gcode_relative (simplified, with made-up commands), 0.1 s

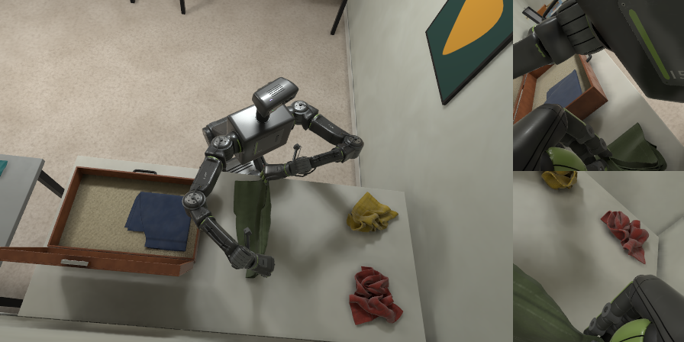R 573 -325 178, -1 -2 -100, 58 81 -3, 0, tips 15 37 125, 21 51 126, 1 50 126, -13 47 121, -27 49 110. L 245 -89 182, -6 -8 -100, 58 81 -10, 0, tips 14 -49 121, 22 -59 127, 4 -55 125, -13 -49 122, -27 -51 109. Base. Camera 678 -575 1516, -33 30 -90, 52 85 10

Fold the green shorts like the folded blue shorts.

T1 G91 G1 X4.9 Y7.7 Z-8.4
T2 G91 G1 X5.6 Y7.6 Z-7.8 A-0.6 B0.6 C0.0 S0.0
